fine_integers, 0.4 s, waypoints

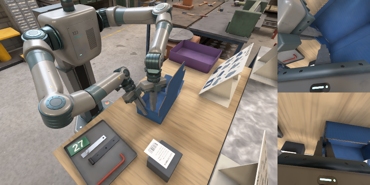R 623 -83 47, 59 2 -81, -3 100 0, 9. L 662 -76 103, 17 -20 -96, 48 87 -10, 0. Base. Camera 866 -519 694, -40 59 -70, 83 55 -1
62273,-8273,4728,-350,25081,145,866,66224,-7575,10297,7103,28264,-2298,0,0,0,0

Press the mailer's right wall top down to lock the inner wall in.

62273,-8348,3944,-398,25141,191,732,66176,-7799,8651,6983,28238,-2199,25,2,0,2
